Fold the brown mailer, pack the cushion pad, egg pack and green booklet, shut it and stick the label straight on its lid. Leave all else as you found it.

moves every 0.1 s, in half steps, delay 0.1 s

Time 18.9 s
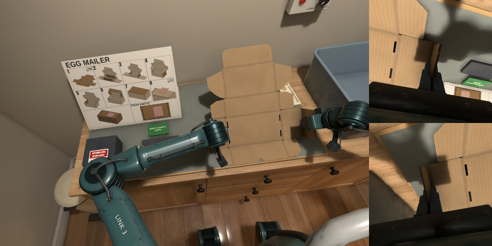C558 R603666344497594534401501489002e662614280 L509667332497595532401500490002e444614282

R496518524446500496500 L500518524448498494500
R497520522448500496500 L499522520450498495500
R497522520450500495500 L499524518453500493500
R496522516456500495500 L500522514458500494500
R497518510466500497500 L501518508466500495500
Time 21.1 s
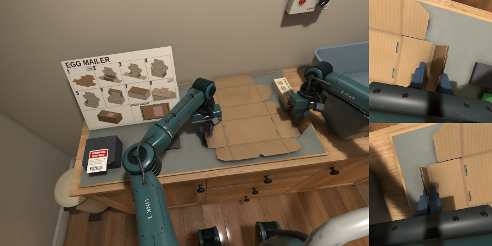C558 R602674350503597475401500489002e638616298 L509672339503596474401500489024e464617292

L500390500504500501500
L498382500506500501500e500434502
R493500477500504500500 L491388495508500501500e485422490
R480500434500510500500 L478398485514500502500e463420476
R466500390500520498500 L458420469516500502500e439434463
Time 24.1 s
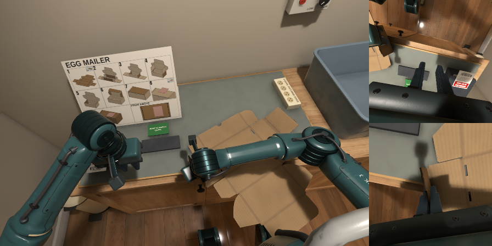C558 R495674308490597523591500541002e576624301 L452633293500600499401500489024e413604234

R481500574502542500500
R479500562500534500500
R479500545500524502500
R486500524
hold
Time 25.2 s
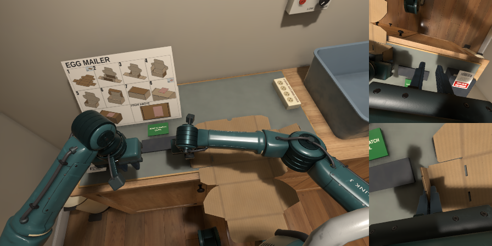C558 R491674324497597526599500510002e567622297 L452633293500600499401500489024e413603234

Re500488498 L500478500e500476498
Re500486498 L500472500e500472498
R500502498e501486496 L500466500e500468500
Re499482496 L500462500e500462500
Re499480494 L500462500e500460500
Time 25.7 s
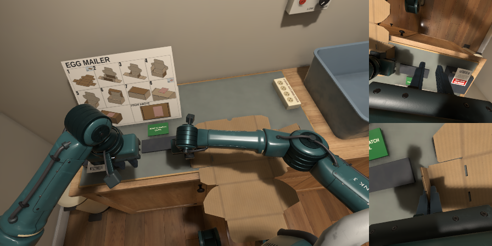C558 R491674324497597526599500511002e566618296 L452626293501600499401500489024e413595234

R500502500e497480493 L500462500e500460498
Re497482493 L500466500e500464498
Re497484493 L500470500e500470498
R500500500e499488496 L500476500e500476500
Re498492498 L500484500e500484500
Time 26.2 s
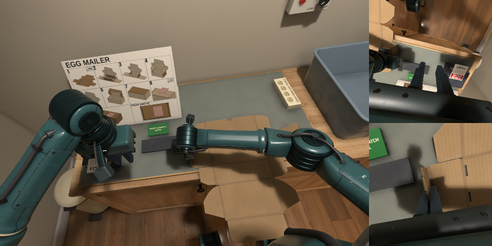C558 R491674324497597526599500511002e566613294 L452617293500600499401500489024e413586233

hold
hold
hold
R500498500498500500540
R500498500498500500540
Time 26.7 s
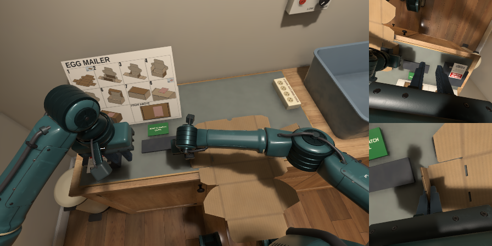C558 R491674324497597525599500511007e566613294 L452615293500600499401500489024e413586233

R500500500500500502540
R500500500500500502540
R500500500500500500540
R498500500500500500540
R500500500500500500540
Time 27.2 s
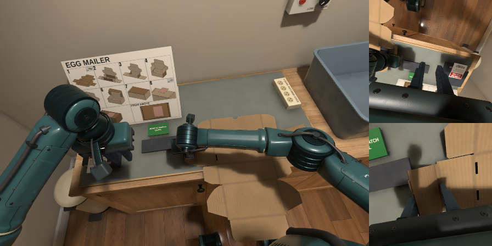C558 R490674324497597525599500511052e566613294 L452615293500600499401500489024e413586233

R500500500500500500540
R500500500500500500540
R500500500500500500536
hold
hold
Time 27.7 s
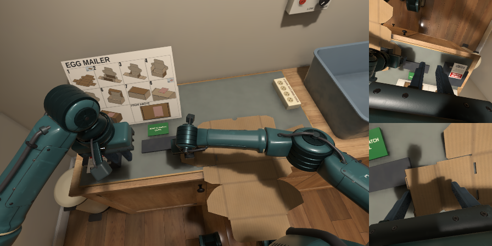C558 R491674324497597525599500510097e566613294 L452615293500600499401500489024e413586233

hold
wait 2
R500498500
R500494500
R500490500
R500486500
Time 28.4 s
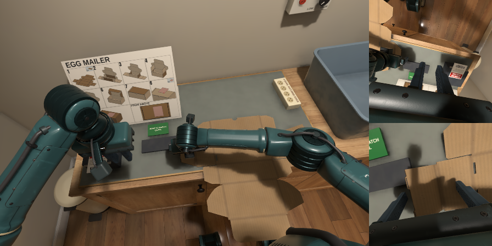C558 R491673324497597525599500511106e566613295 L452615293500600499401500489024e413586233

R500484500
R500484500
R500486500
R500488500
hold
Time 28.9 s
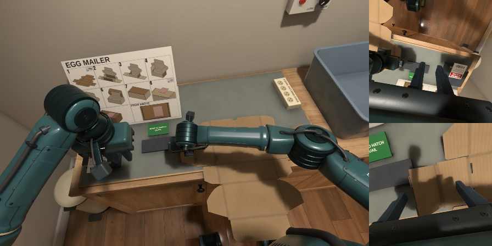C558 R491669324497597525599500510106e566611295 L452615293500600499401500489024e413586233

hold
R500500500
hold
R500494500500500500495 L500500500500500500516
R500470500
R502442500500494498495
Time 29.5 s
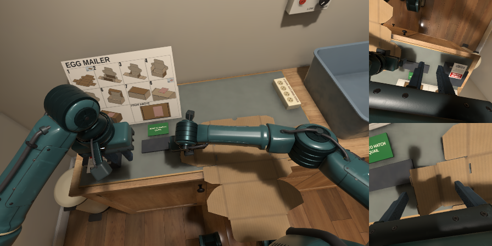C558 R490666324497597525599501510101e566609296 L452615293500600499401500489037e413586233

R512420502497472495500
R524416504493448493495
R538436506490422488500
R544464507486406486500 L508506503504500501500
R549486509486398488500 L542524514512500502500
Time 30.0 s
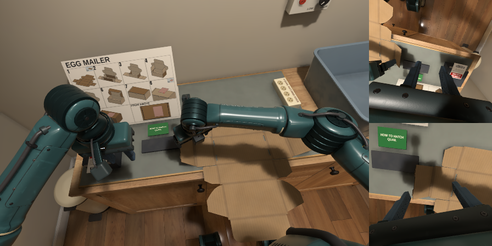C558 R497650325494599516581496559091e575600301 L452616293500600500401500489040e413586233

R558496515485398490500 L577544526520500503500
R575502523484402496500 L594554532522500503500
R586504533485410504503 L594556532524500502500
R593506542486428512500 L595556530524500502500
R594506548485448518496 L597558531524500502500
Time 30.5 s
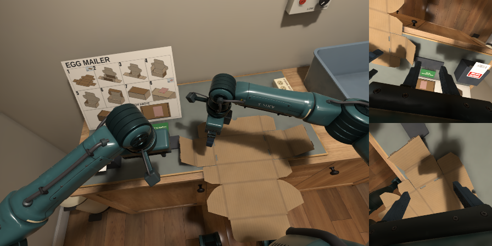C558 R517650332489599496512505599094e593602306 L475629301497598519401500489040e417586245

R592508550485466520500 L597558531524500502500e535502578
R589510552486476524500 L595560530524500502500
R587514554486482526500 L591560530522500501500
R585524555486486526500 L591562530522500501500
R571542553486486524500 L589564529522500501500
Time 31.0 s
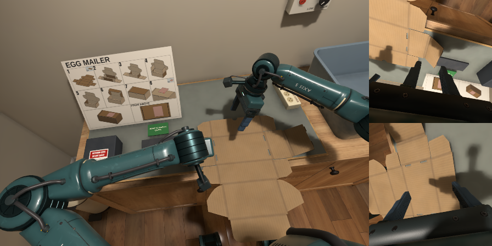C558 R540653346471593479487518598090e611607305 L499645308495592538401499489040e429590267

R553560548489488521500e501516496 L589566527520500501500e577538578
R523568534492492513500e468530495 L585570525520500501500e582542571
R499558520497496508500 L583572525518500501500e584550561
R491536505 L578576522516500500500e584556549
R496512501 L570580521514500502500e579556538
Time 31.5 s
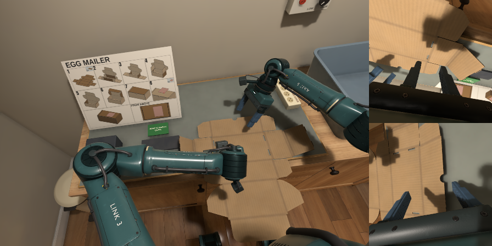C558 R546667353462588471478522595090e605613304 L521663315494585553401500489040e450602285

L554574514510500501500
R500500500 L535564509506500501500
L516554504
L506542503
L500524502
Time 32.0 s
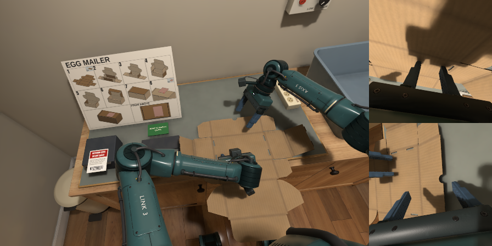C558 R546668353462588471478522595090e606614304 L529678317493582557401500489040e460612288

hold
hold
hold
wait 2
R499500504
hold
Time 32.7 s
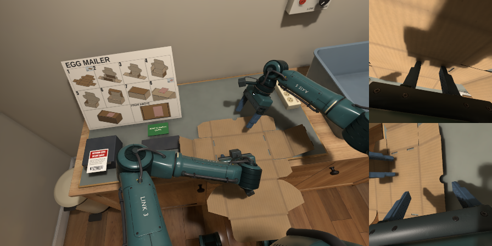C558 R546667353462588471478522595090e605614304 L529678317493581558401500489040e461613288

R499502504
hold
hold
R506504501
R529522496500504500500
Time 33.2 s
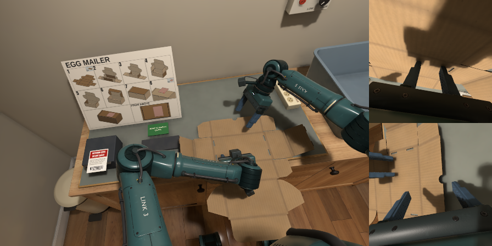C558 R546667353462588471478522595090e605613304 L529678317493581558401500489040e461613288

R552542492500508500500
R545540486
R519524483498502500500
R501512480
R501508482
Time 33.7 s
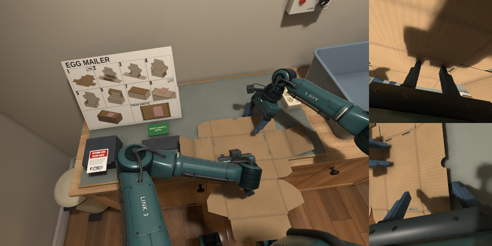C558 R554675349461588473482522596090e616619301 L529678317493581558401500489040e461613288

R502506488
R501504492
R501500490
R502492486
R501484482
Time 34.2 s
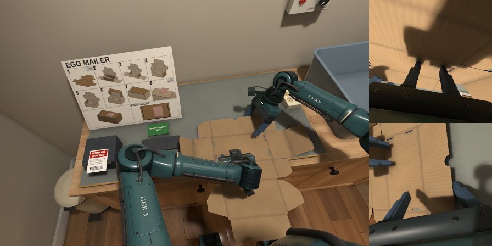C558 R554674347461588474483521596091e619619301 L529678317493581558401500489040e461613288

R501478478
R502474470
R503472466
R502478462
R502482460
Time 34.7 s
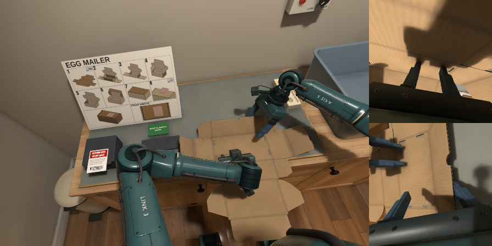C558 R555667341461588474483521596091e627618299 L529678317493581558401500489040e461613288

R503486450
R505488442
R505500438
R505512440
R504526446
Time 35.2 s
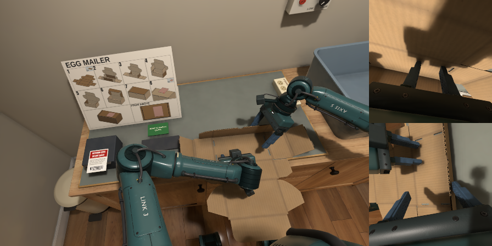C558 R556664329461588474482520596091e634619296 L529678317493581558401500489040e461613288

R503534454
R503538466
R502536476
R501534480
R502528484
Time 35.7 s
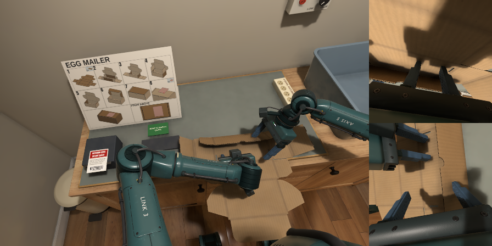C558 R556669322459588477483517597091e640622291 L529678317493581558401500489040e461613288

R500508498
R500488514
R499476536490498497500
R496476556497500493500
R489502571513506480500
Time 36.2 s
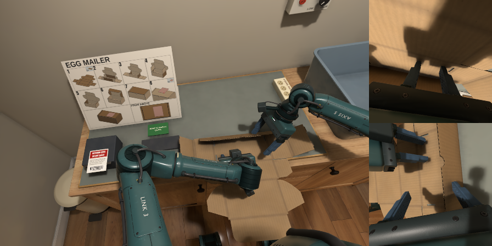C558 R556665328462589474482521596091e635619295 L529678317493581558401500489040e461613288

R487526575529510466500
R490524553525508471500
R496508524512504488500
hold
hold
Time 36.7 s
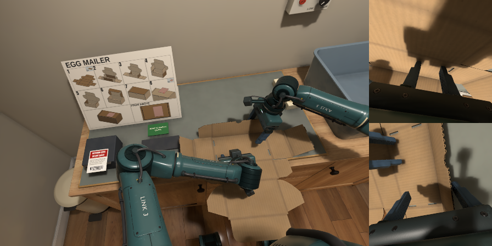C558 R554668338477597489490509599090e627616299 L529678317493581558401500489040e461613288

hold
hold
R500504502
R500506500
hold
hold
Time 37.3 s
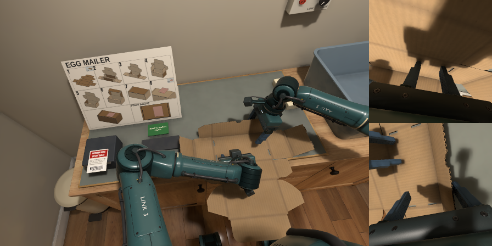C558 R554669338477597489490508599090e628616299 L529678317493581558401500489040e461613288

hold
Le495518493
Le487546480
Le483574465
Le486584457
R500502502 L498516502e491582454
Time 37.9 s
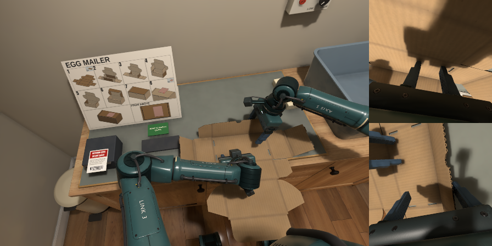C558 R554669338477597489490508599090e628616299 L529678317493581558401500489040e458624283

Le495580453
Le501578450
L496516501e506574446
Le511570443
L496518501e517568442
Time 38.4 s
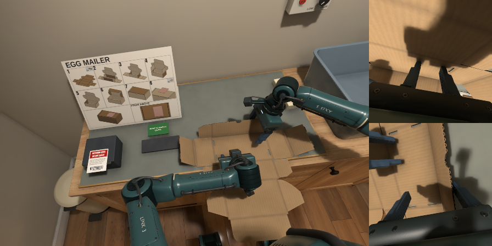C558 R554669338477597489490508599090e628616299 L530678317494581558401500489040e460643271

Le521566440
Le527562439
L494518501e532560438
Le536554437
R500508500509502491500 L493488493495502493500e523536455
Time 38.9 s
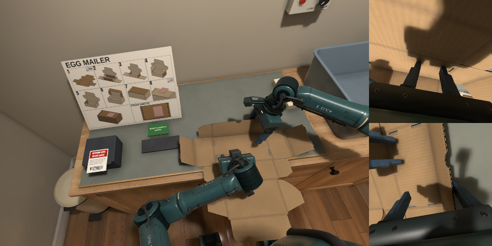C558 R554669338477597489490508599090e628616299 L530678317494581558401501490040e468658256

R498518498523504481500 L493448481492506483500
R494520497523504483500 L479426466491510468500
R494514497 L458438453488512456500
R484512498 L437464446487510450500
R470510498 L430478443488510448500
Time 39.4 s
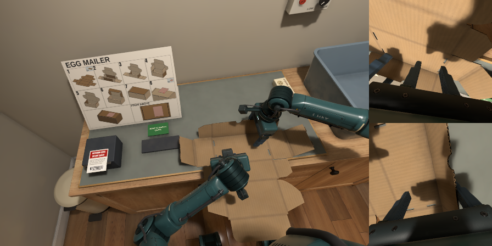C558 R553672338486599502492497600091e626616300 L524665309520584551403525496040e456659244

R448510496 L428488441488510448500
R430510496 L430494441488512446500
R426514495 L434500444488512446500
R432516496 L437502448488510446500
R452520497 L444506453490508446500e479454386
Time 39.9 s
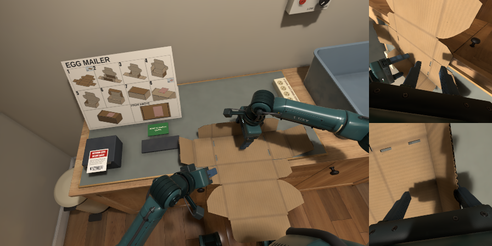C558 R538675337486599502492497600090e612618302 L506663293562569539426567498040e432645208

R470522498 L450512456492508446500e521492402
R488522500 L460522458494508445500e548518422
R496520499 L471532461496508445500
R498518500 L483542467500506443500
L492550473502506444500
